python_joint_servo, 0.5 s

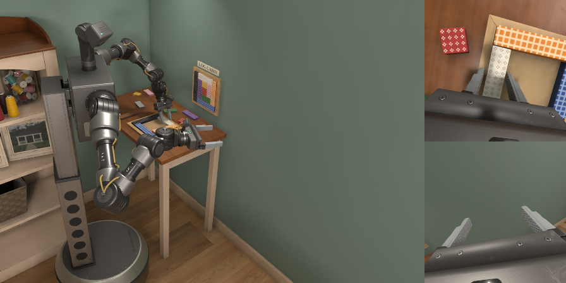R joints -20 60 49 143 -44 -37 -83, 469 -484 423, 100 -5 -7, -5 -100 -3, 110. L joints 87 54 -124 96 -36 5 -120, 506 350 31, 12 -34 -93, -94 -34 0, 48. Torso joints 844. Base. Camera -68 -1647 1224, 35 76 -54, 93 -37 7
right.servo_j([-0.351, 1.049, 0.859, 2.495, -0.767, -0.644, -1.449])
right.gripper.move(0.110)
left.servo_j([1.513, 0.939, -2.157, 1.670, -0.626, 0.089, -2.088])
left.gripper.move(0.048)
torso.move(0.844)
base.move(0.000, 0.000, 0.000)

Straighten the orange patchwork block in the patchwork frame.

right.servo_j([-0.352, 1.048, 0.861, 2.495, -0.767, -0.642, -1.450])
left.servo_j([1.568, 0.963, -2.137, 1.779, -0.684, 0.046, -2.026])
left.gripper.move(0.037)
